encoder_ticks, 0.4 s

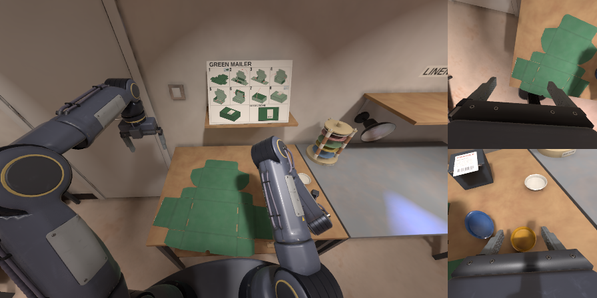R joints -10 67 -72 136 -34 -70 47, 368 -430 63, 65 -28 -71, -40 -92 0, 80. L joints -12 29 -4 62 -18 92 8, 531 225 373, 0 0 -100, 0 -100 0, 110. Torso joints 488. Base. Camera 55 -11 768, 73 -10 -68, -13 -99 0
1940,2813,1224,3597,1667,1254,2581,80,1914,2378,2006,2756,1843,3092,2144,110,488,0,0,2048

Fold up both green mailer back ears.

1938,2808,1218,3600,1660,1253,2581,80,1913,2378,2006,2756,1843,3093,2144,110,487,-1,0,2048
